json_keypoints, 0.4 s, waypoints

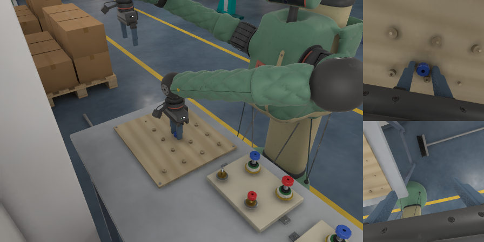R 645 -368 1091, 0 0 -100, 0 -100 0, 110. L 661 48 846, 0 0 -100, 0 -100 0, 34. Camera 1048 765 1497, -40 -70 -59, -86 52 -3
{"right": {"points": [645.3, -368.6, 1210.5, 645.3, -303.4, 1090.7, 645.2, -433.4, 1090.4]}, "left": {"points": [661.7, 47.4, 965.7, 661.1, 20.8, 845.7, 661.2, 74.4, 845.7]}}

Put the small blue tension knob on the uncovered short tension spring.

{"right": {"points": [644.8, -368.5, 1210.7, 644.9, -303.3, 1090.8, 644.8, -433.3, 1090.6]}, "left": {"points": [661.1, 47.6, 964.7, 660.6, 31.4, 844.6, 660.7, 64.1, 844.7]}}
